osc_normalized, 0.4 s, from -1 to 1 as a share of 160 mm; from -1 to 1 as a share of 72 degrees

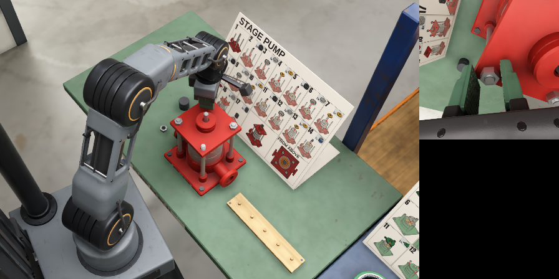R 438 206 197, 1 0 -100, -67 -74 0, 28. Base. Camera 45 -479 1254, 27 46 -85, 88 -48 2

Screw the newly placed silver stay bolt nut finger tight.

[0.001, -0.002, 0.002, 0.002, -0.006, 0.270, 1.00, 0.000, 0.000, 0.000]
